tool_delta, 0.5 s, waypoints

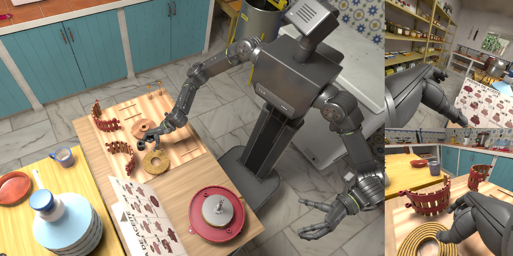R -134 1070 648, -21 79 -58, -91 5 40, 27, tips 13 11 104, 13 67 105, 6 36 62, -9 34 55, -18 33 50. L 364 743 236, -85 49 20, 29 12 95, 81, tips 13 10 103, 18 -89 104, 3 -89 105, -11 -90 102, -24 -88 86. Base. Camera 1960, 5 81 58, 100 -6 0

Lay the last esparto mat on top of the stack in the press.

R483502563500500500505t500497500i500503500m500500499r500500499l500500500 B500500500
